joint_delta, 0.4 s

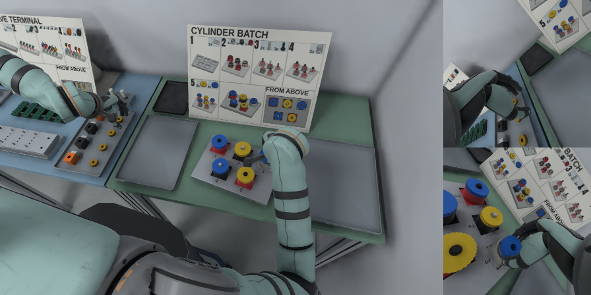R joints 15 30 -1 122 68 -107 39, 445 -262 66, 0 0 -100, 95 31 0, 40, tips 13 10 105, 21 63 105, 5 64 105. L joints 100 65 -106 138 75 -94 148, 403 180 131, 0 0 -100, -96 -27 0, 36, tips 13 -15 104, 20 -64 105, 6 -64 105. Torso joints 282. Base. Camera 74 -296 661, 50 24 -83, 32 -94 -8

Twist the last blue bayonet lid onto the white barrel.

R491494496492482520483486t502529493i498484496m500485495 L500500500500500500500501t500500500i500500500m500500500 B500500500
